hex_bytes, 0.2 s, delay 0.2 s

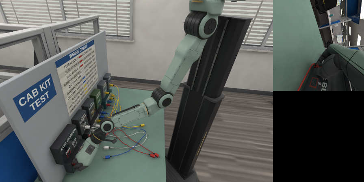R -280 764 463, -59 80 10, -17 0 -98, 2, tips 19 42 149, 22 72 150, 8 55 74, -13 52 66. Base. Camera 816, 2 53 85, 100 -4 0

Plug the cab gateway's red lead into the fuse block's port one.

800800800800800800DF77FA7C98037F981C8008007E48548007EF838800800800
